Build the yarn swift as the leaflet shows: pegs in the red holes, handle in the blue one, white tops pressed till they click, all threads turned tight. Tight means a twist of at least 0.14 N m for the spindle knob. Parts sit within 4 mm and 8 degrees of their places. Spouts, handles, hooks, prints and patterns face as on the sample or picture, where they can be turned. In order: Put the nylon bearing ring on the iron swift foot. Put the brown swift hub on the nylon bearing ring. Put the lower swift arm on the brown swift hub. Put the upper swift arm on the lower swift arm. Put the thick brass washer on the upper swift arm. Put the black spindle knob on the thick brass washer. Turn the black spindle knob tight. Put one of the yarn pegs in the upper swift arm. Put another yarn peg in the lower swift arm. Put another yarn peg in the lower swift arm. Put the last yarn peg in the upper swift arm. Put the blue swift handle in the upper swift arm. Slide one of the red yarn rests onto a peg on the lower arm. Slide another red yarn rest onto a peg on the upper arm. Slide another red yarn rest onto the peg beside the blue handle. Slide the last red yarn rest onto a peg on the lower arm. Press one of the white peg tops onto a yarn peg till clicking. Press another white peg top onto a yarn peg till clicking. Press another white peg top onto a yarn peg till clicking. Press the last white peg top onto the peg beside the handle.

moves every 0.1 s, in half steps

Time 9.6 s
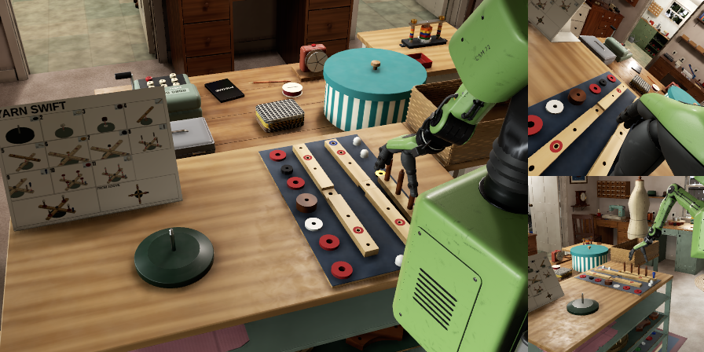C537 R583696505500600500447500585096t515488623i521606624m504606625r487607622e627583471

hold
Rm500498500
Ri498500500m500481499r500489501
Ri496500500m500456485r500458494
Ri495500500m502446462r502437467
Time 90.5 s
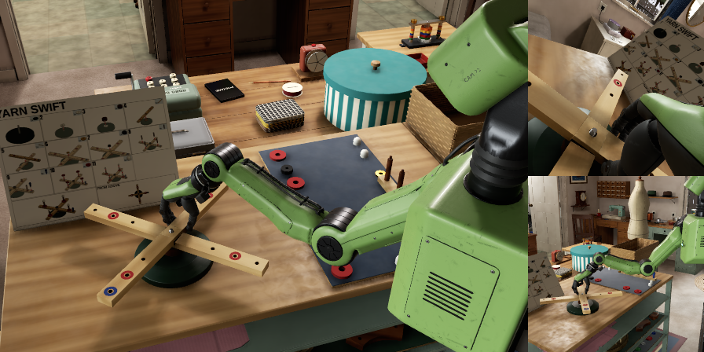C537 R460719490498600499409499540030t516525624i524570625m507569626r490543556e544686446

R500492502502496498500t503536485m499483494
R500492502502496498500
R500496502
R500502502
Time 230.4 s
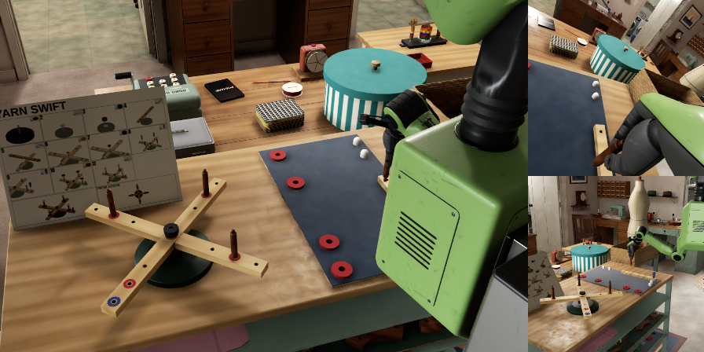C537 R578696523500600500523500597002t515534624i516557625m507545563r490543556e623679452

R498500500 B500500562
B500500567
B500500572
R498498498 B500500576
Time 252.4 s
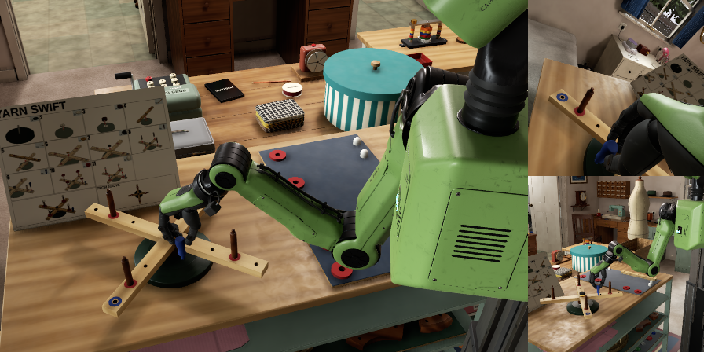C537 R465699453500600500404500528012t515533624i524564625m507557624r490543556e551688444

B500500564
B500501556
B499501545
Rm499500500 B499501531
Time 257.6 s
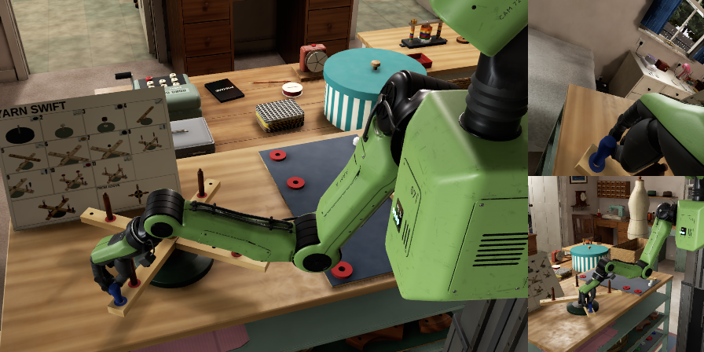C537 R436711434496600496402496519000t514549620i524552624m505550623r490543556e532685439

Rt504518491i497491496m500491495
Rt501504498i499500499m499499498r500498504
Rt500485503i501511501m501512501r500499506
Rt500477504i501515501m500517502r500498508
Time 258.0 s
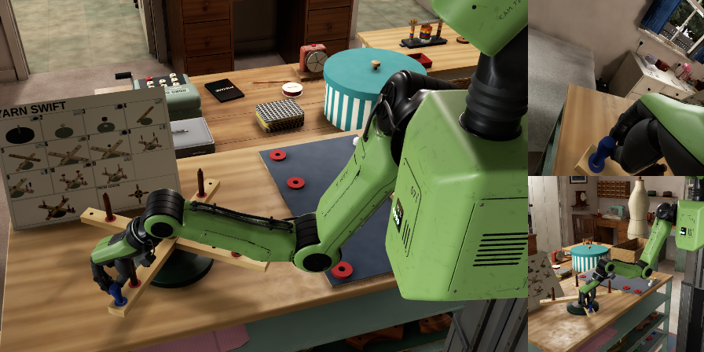C537 R436711434496600496402496519000t515546621i523556624m507553623r490542560e532685439

Rm500515502r500499506
Rt502486501r500499504
Rt503492500
hold
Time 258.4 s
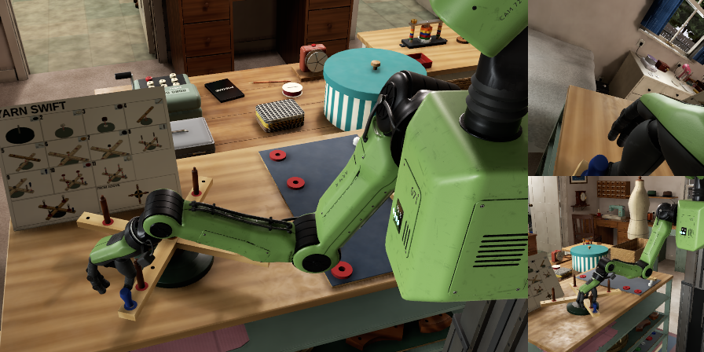C537 R435711433495600496402496519029t513524624i524568625m507568625r490540566e531685439

R500488500t503498500
R500464500500502500500t503501500
R499452496503498496500t502505500i500496500m500495500
R495458491505492493500t500505500
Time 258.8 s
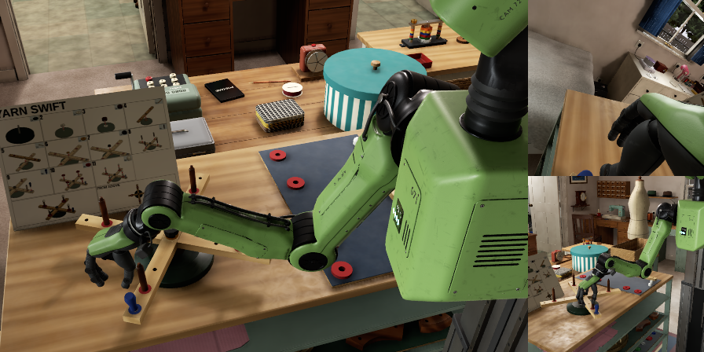C537 R435705433496600497402497519030t516522624i524567625m507567625r490540566e529684439

R492472489507488491500t499505500i500496500m500495500
Rt499504500i500496500m500495500
Rt500504500i500496500m500495500
R502500500t500504500i500496500m500495500
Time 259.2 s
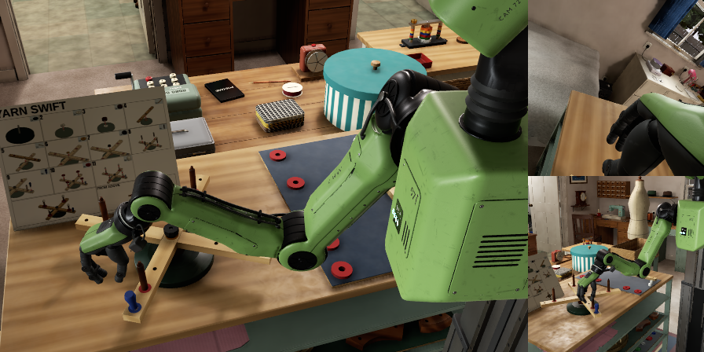C537 R434701432500600500401500513018t515528624i524562625m507560625r490540566e525682438

Rt500504500i500496500m500495500
Rt500504500i500495500m500495500
Rt500504500i500495500m500495500
Rt500504500i500495500m500495500
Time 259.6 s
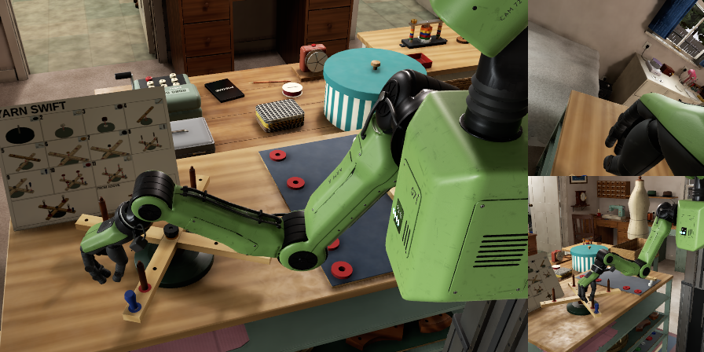C537 R434701432500600500401500513007t515533624i524556625m507554626r490540566e525682438

Rt500505500i500495500
Rt500505500i500496500
Rt500505500
Rt499505500
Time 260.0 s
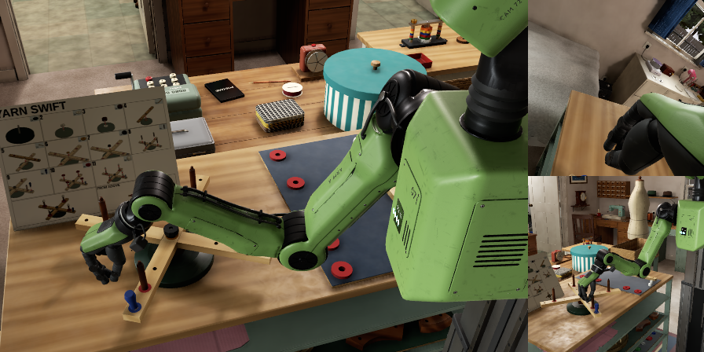C537 R434701432500600500401500513000t516539624i524551626m507551625r490540566e525682438

R502500498
R513504492500498500500t500504499i499497499m499498499r500500499
R528510486500494500500t501508497i498495499m499495498r500500497
R539512481500492500500
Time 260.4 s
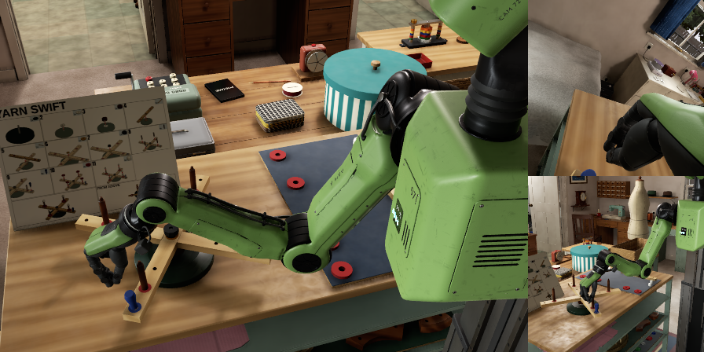C537 R436702431500600500401500512000t515541624i524550625m506550625r490540565e528683437

R539512481500494500500t500503499i499498499m500498499r500500497
R530514486500494500500m500499499r500500497
R520514491r500501498
R509516493500498500500
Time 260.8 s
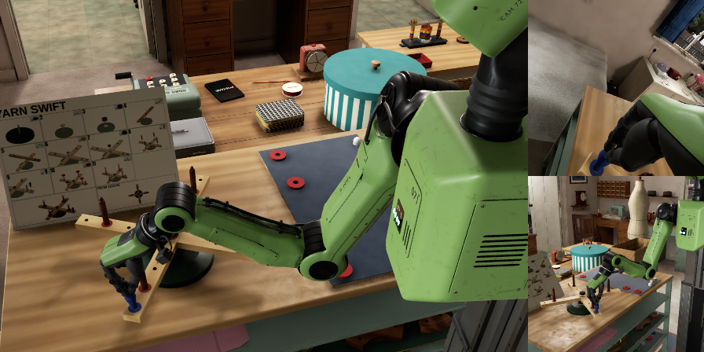C537 R444705428500600500400500507000t515541624i523550625m506550625r490541561e535686436

R501516494500498500500
R500516498
R502514500
R503518505500502500500
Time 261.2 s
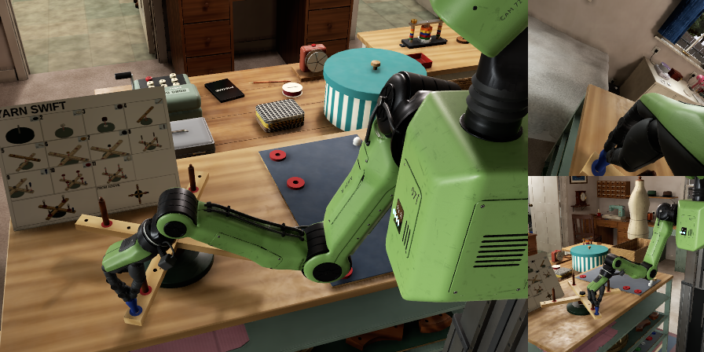C537 R444707427499600500400499506000t515541624i523550625m506549624r490541561e536687435

R503524507t501505498i500497499m500497500
R503532505t501509496i499494498m500495499r500500499
R502536502t501512496m500495499r500501497
R502534500t501512496
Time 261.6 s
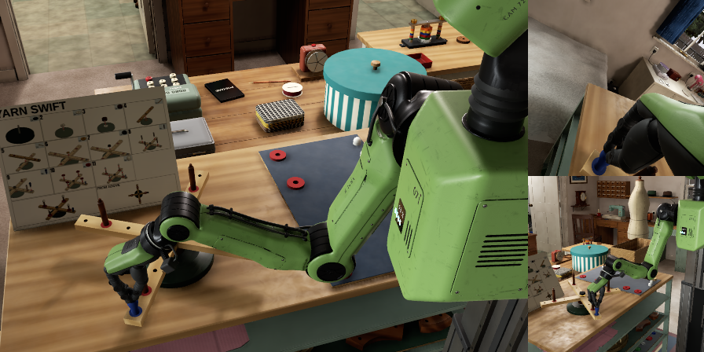C537 R444709428498600500400498507000t515540624i524548625m506546624r490542560e537687436

Rr500501497
hold
R502532502r500501498
hold
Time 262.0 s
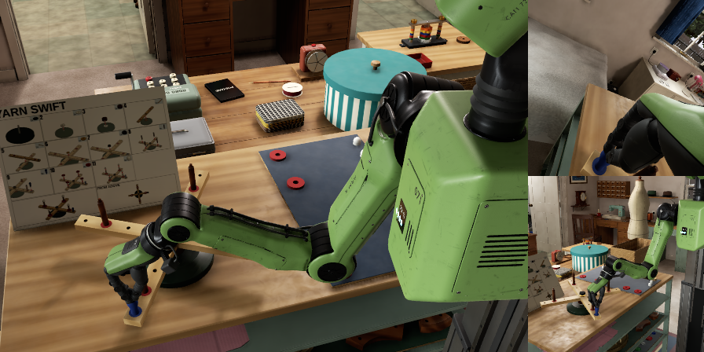C537 R444710428497600500400497507000t515540624i523547625m506546623r490543556e537687436

R504528503
R502516502
R502506502
R500502502501502496500
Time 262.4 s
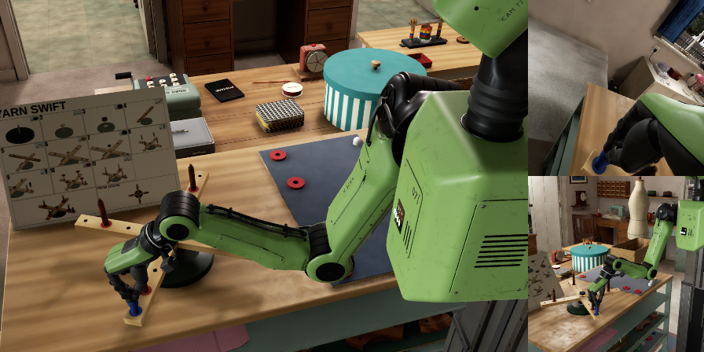C537 R445709428499600500400499507000t515540624i524548625m506546624r490543556e537687436

R502496502i499497499m500499499
R501490504
R501484504500502500500
R499478504i498496498m499497498
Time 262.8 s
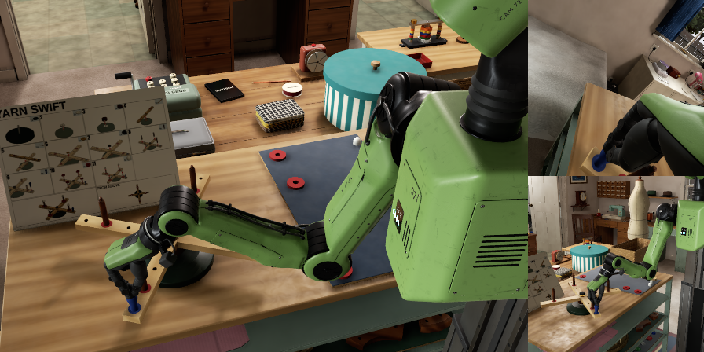C537 R445706428500600500400500508000t516542624i524549625m507548625r490543556e536687436

R500478502500502500500
hold
R500496500
hold
Rt501509497
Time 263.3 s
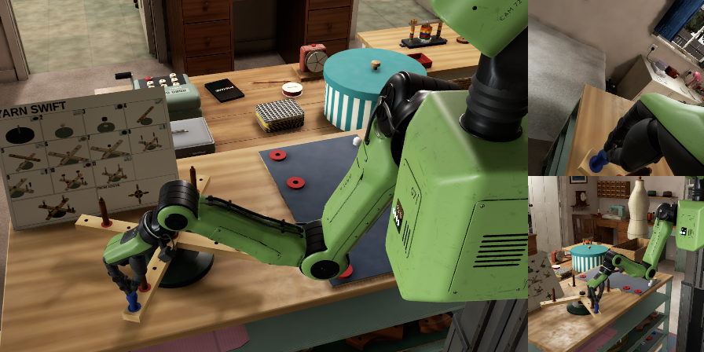C537 R445704429500600500400500509000t515542624i523549625m506548624r490543556e535687436

R504492501t501505498i499498499m500500499r500500499
R518472505500504502500t500495500i501508501m501510501r500499502
R539462510499506506500t500479501i502522502m500522502r500499505
R570482518500506512500t500471501i501525501m500525501r500497508
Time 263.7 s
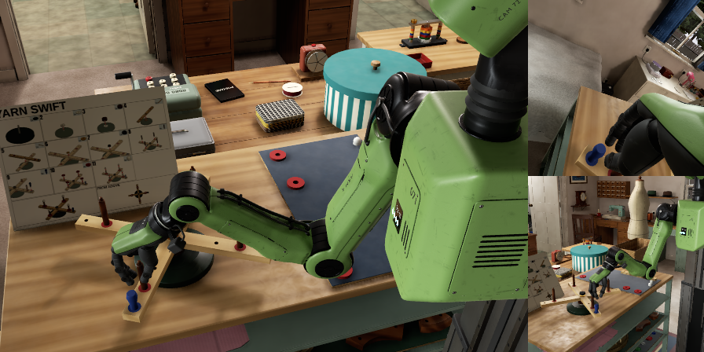C537 R451698430496600500401496512020t515529625i525564627m506564626r490542559e537687438

R597508524500506516500i500522499m500522500r500498508
R607522528502504516500i499512499
R605524528502500514500i499506499
R603524525503498510500
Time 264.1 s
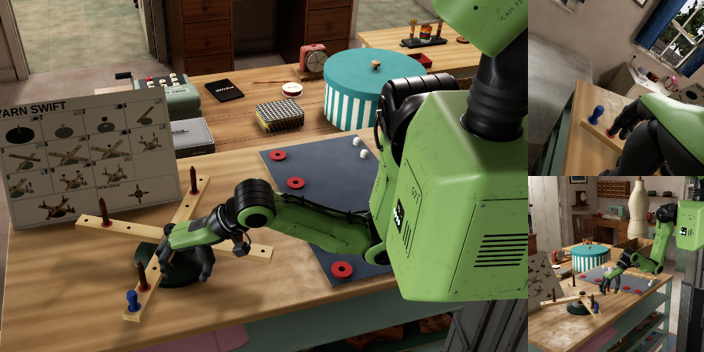C537 R473703436484599501402484514053t515513625i524581625m506581625r490540566e565690449

R603524525505494509500
R603524527508488503500
R603524527508482499500
R601526525509478493500
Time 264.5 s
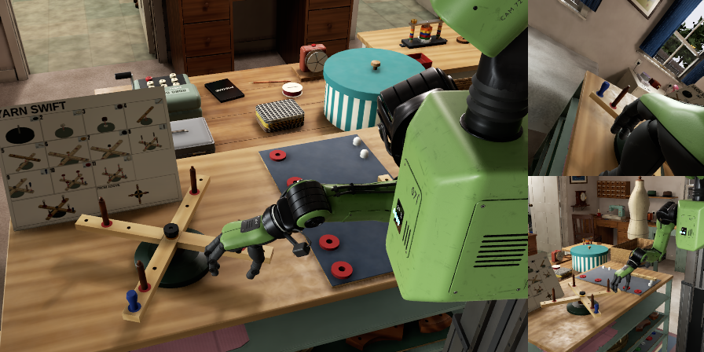C537 R496707443482598505402482502054t515512625i524581625m506581625r490540566e592678469

R600526523510474487500
R595526524511474483500
R588534523507478481500
R574552521497494481500
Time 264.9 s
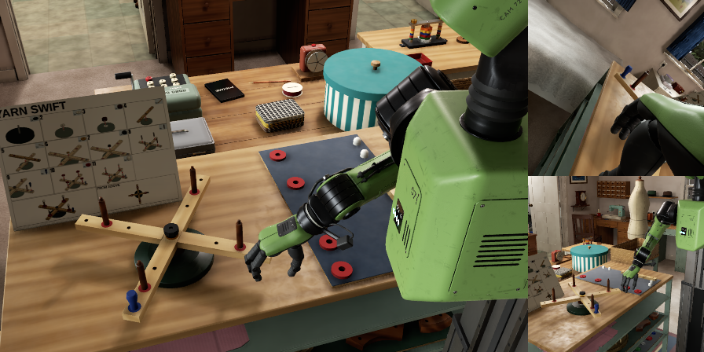C537 R516714448493599508401495484054t515512625i524581625m507581625r490540566e601656490

R556564518490510484500
R533560511489518490500
R513546506490518497500
R504524503494512499500
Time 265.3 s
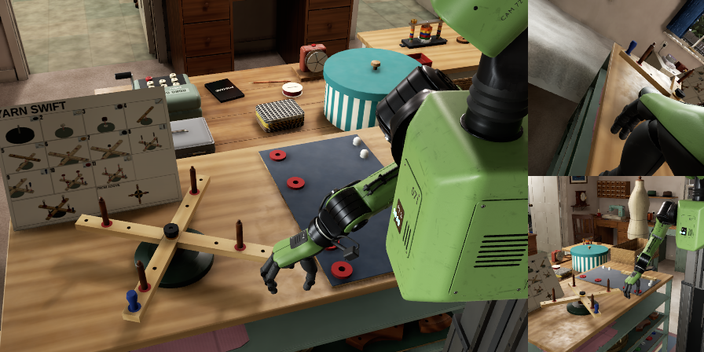C537 R522726450500600500400500496054t515512625i524581625m506581625r490540566e607655486

hold
hold
hold
B500500498
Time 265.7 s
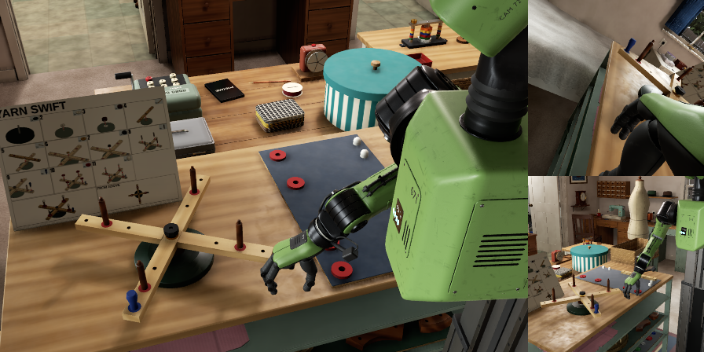C537 R522726450500600500400500497054t515512625i524581625m506581625r490540566e608655486

B500500489
B500500474
R500500500500500500500 B500500457
R502500500 B500500444
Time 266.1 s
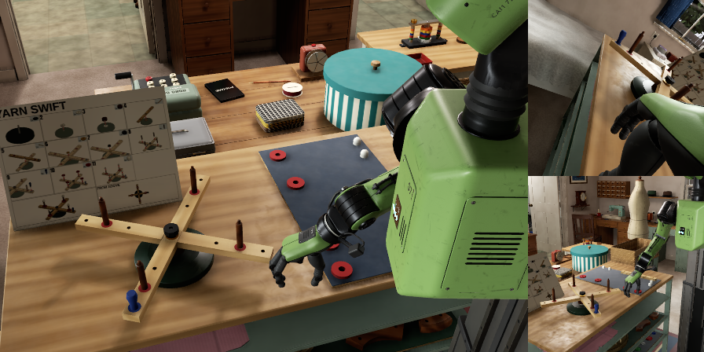C537 R528726455500600500400500506054t515512625i524581625m506581625r490540566e615655484

B500500436
B500500432
R500500500 B500500432
B500500435
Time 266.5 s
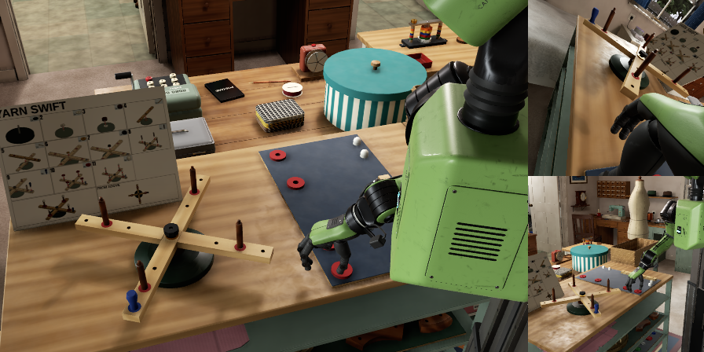C537 R543726466500600500404500527054t515512625i524581625m506581625r490540566e633655476

B500500443
B500500456
B500500470
B500500486
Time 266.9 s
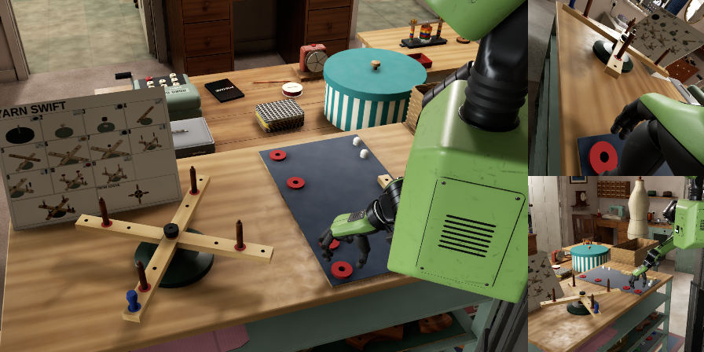C537 R553726470500600500408500538054t515512625i524581625m506581625r490540566e645655469

hold
R498500500
hold
hold
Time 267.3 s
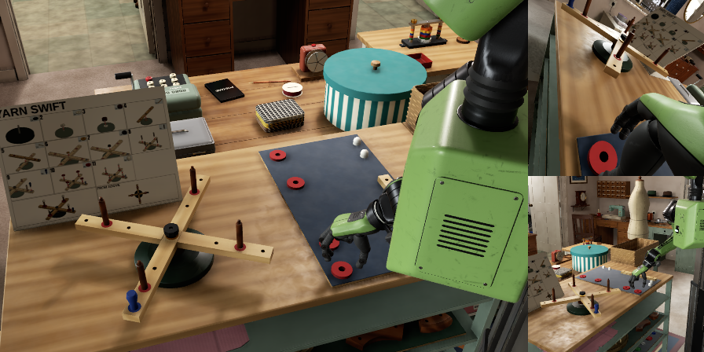C537 R552726470500600500408500538054t515512625i524581625m506581625r490540566e645655468

hold
R498520500500504500500
R498540502500506500500
R498538500500506500500
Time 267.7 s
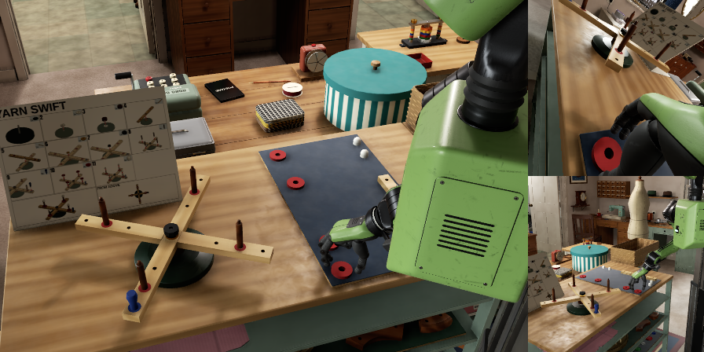C537 R552732471500600500409500541054t515512625i524581625m506581625r490540566e645659463

R498526498
R500514500
Rt501506500i500496500m500496500
Rt501513500i500488500m500488500
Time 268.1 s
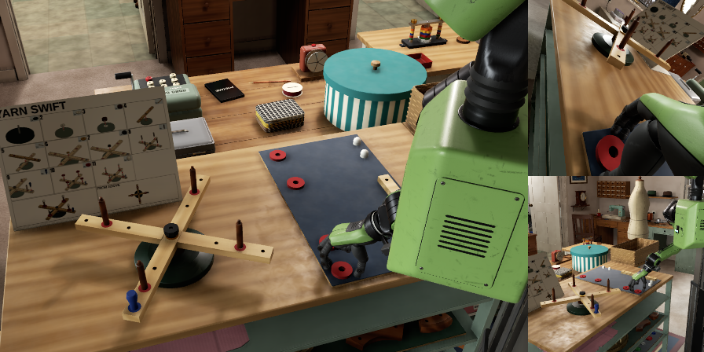C537 R552733470500600500409500541052t514512624i524579625m507581625r490540566e644661460

Ri500488500
R500510502i500495500m500489500
Rt500500499i500501500m500498500
Rt501505499i500497499m500498499
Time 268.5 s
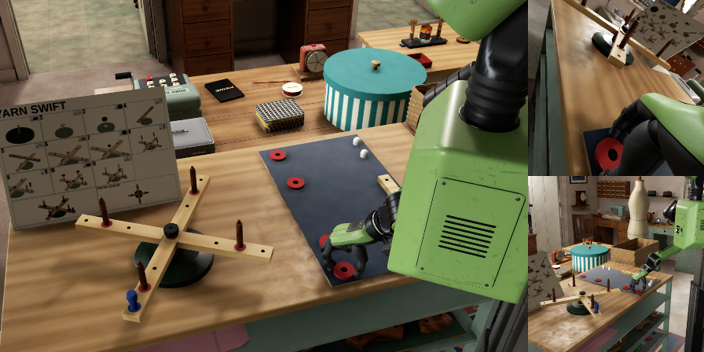C537 R552733470500600500409500542044t514513624i524572625m506572625r490540566e645661460

Rt501510499i499494499m500497499r500500497
hold
Rr500500497
Rt502511499m500497499r500500497
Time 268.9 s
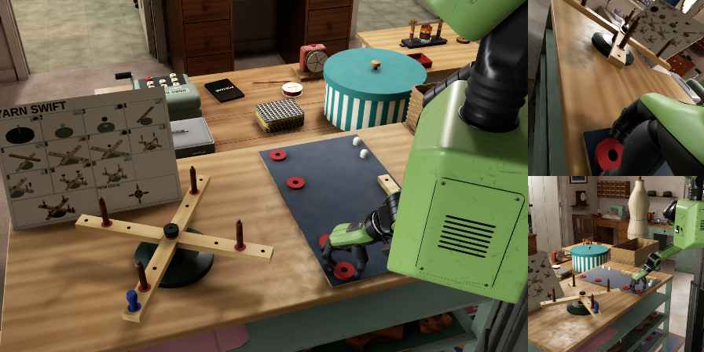C537 R552733470500600500409500542043t514514624i524571625m506572625r490540562e645661460

hold
Rr500500497
hold
R497508504t502511499r500501497
R497502504
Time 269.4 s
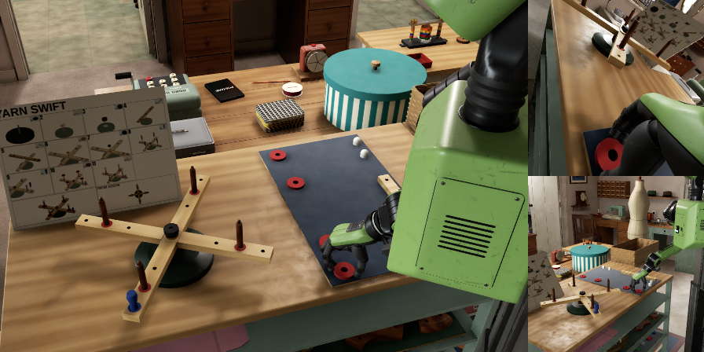C537 R552733470500600500409500542043t514514624i524571625m506572625r490541558e645661460

R495492503
R477474503502502500500t501511499i500495499r500501498
R456458498504506501500
R436448495504510501500
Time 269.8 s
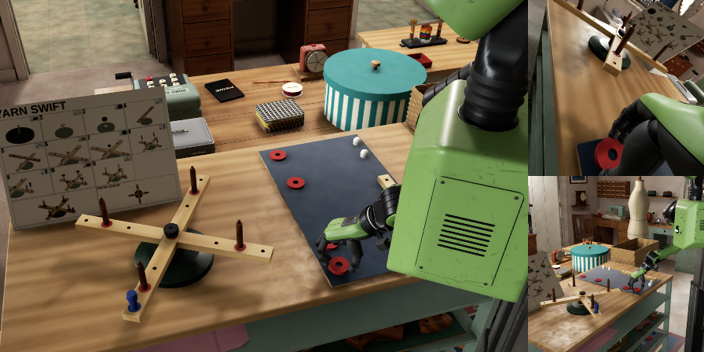C537 R548728470500600501410499543042t515515624i524571625m506572625r490542556e642664459

R426440495504512501500t500507499i499496499r500501500
R419436498504510499500r500500501
R419436502502508498500r500500502
R421436504500508500500t501509499i500495499
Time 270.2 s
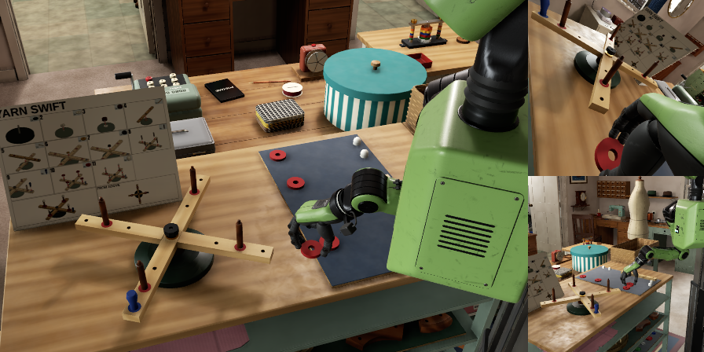C537 R531715470500600504414498550042t515514624i524571625m506572625r490542557e625680451

R424436507500506500500t501510499
R426432507500502498500t501511499r500500499
R428430508498502498500m500496499
R430430506498500500500
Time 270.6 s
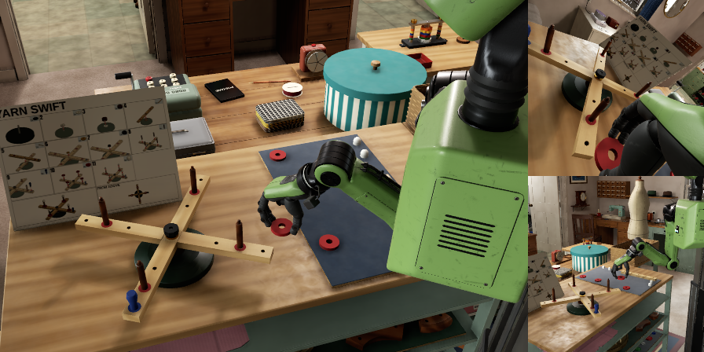C537 R514700471501600503415499553042t515515624i524571625m507572625r490543557e597690450

R433432504498498500500i499494499
R437442503498496502500
R443458500498496502500
R452476499498496502500
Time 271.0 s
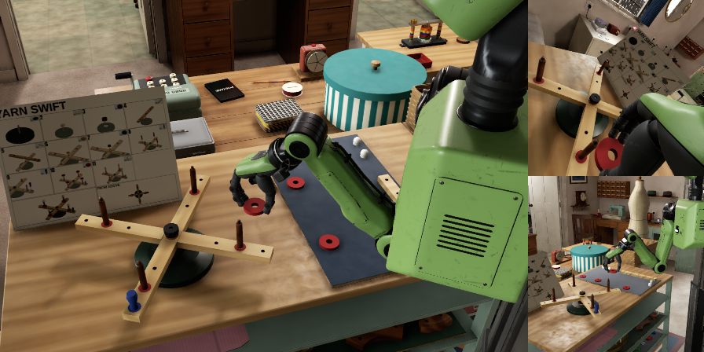C537 R501688472500600501414500551042t515515624i524571625m507572625r490543556e573690451

R460492500498496502500
R476500500
R492500499500498500500
hold
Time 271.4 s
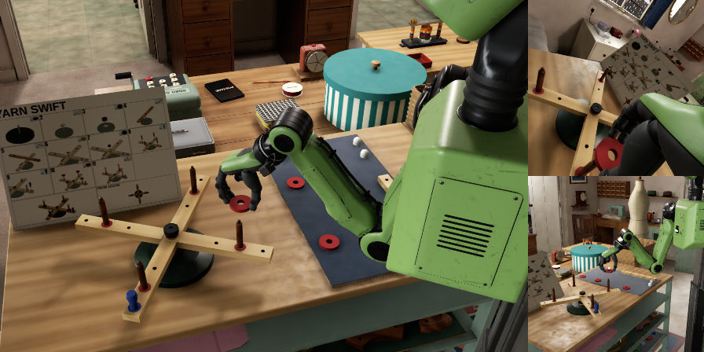C537 R495687472500600500413500549042t515515624i524571625m507572625r490543556e567689451

hold
R498518500
R494536501498500502500
R494542501
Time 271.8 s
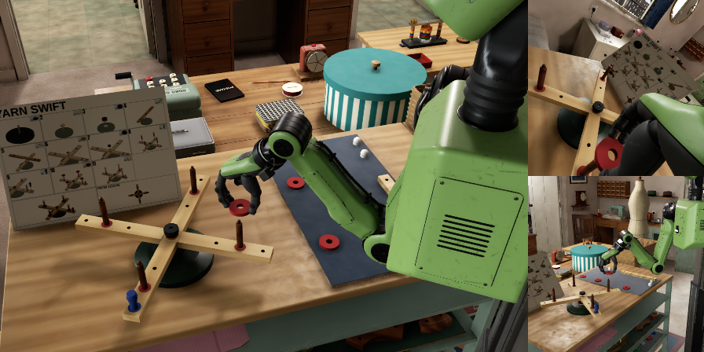C537 R494690472500600500413500549042t515515624i524571625m507572625r490543556e570690450

R496538501
R496532499
R498526500
R500522500
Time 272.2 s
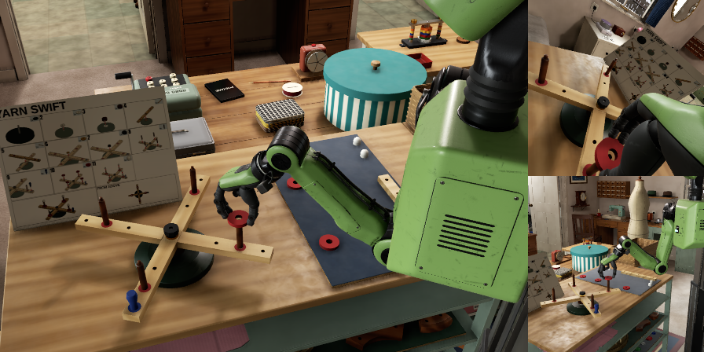C537 R493698472500600499413500549042t515515624i524571625m507572625r490543556e574691448

R500522500
R502528500
R500534500500498500500
R500540500
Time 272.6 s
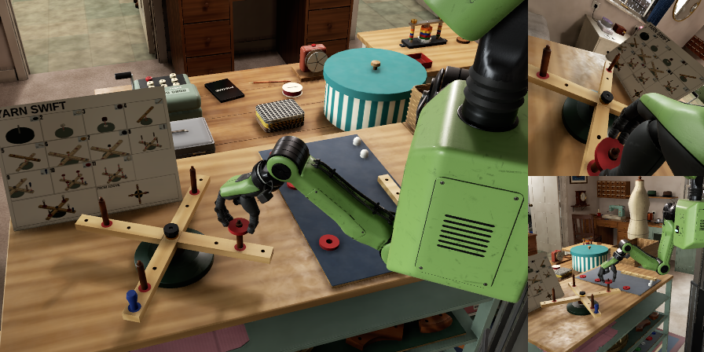C537 R494704472499600499412500548042t515515624i524571625m507572625r490543556e577691446

R500546500
R502546500500498502500
R502544500
R500534500500498500500
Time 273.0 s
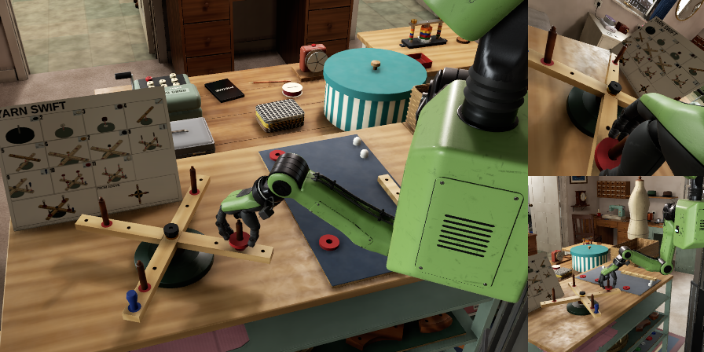C537 R494714472499600499412500547042t515515624i524571625m507572625r490543556e582692444

R500524500
R500514500
hold
hold
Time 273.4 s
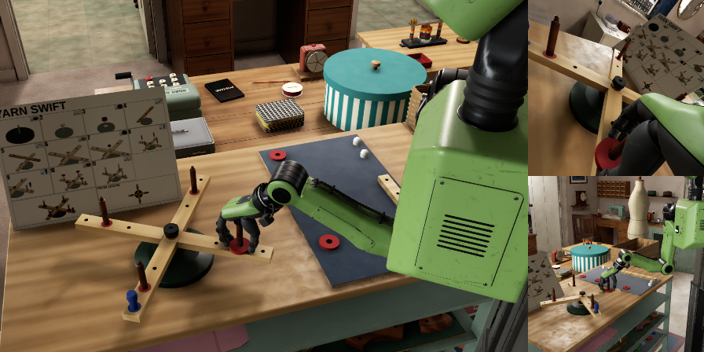C537 R494717472499600499412500547042t515515624i524571625m507572625r490543556e583692444

hold
Rt500505500i500497500m500498500
Rt500499500i500499500m500499500
Rt500499500i500501500m500502500
Rt500498500i500503500m500503500
Rt500497500i500505500m500505500
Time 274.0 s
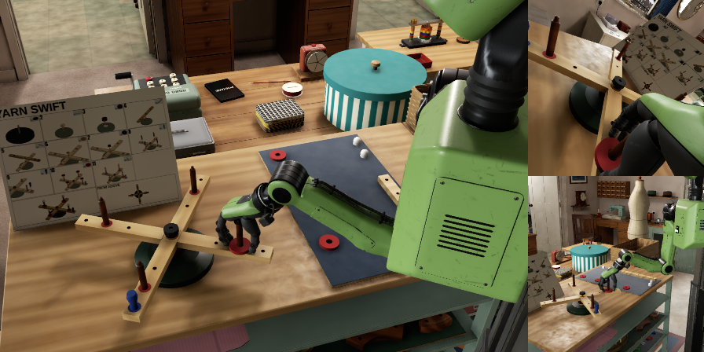C537 R494717472499600499412500547046t515512624i524573626m507574625r490543556e583692444

Rt500496500i500504500m500504500
Rt500499500
Rt500501500m500502500
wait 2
R500476500
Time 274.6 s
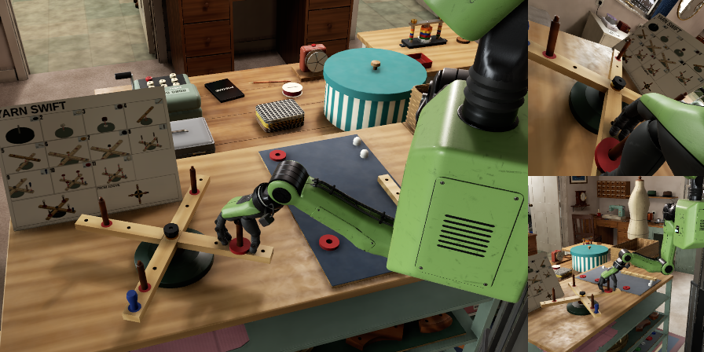C537 R494717472499600499412500547051t515511624i524577626m507578625r490543556e583692444

R500450500500502500500
R500438500t500501500i500503500m500502500r500499504
R500440500500502498500r500499505
R500438500500502500500t500502500r500499505
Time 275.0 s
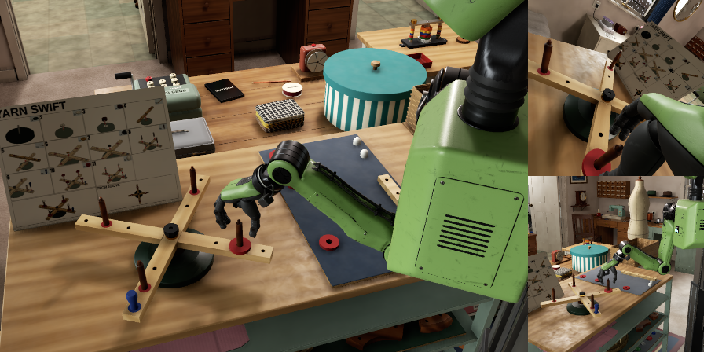C537 R494703472499600499412500548053t515512625i524579626m507580625r490541561e578691446

R502440500500504500500t500501500i499502500m500501500r500499505
R514452504497510504500r500499504
R529466510497518508500r500499503
R548490517498524512500i500501500
